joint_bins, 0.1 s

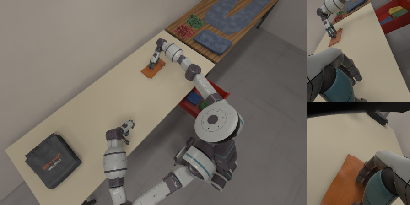R joints 118 28 -75 22 116 -94 -97, 944 -367 833, 1 5 -100, -2 100 5, 51, tips 21 22 154, 30 94 155, 6 94 154. L joints 137 79 -96 118 116 -63 -38, 601 307 935, 0 0 -100, -30 96 0, 44, tips 21 -26 153, 30 -90 154, 6 -90 154. Torso joints 302. Base. Camera 250 443 2178, 27 -33 -90, -74 -68 2

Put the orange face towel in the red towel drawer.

127 127 128 126 128 128 126 110 128 128 128 128 128 128 128 128 128 128 128 128 128 128 128 128 95 128 128 128 128 128 128 128 128 128 128 128 128 128
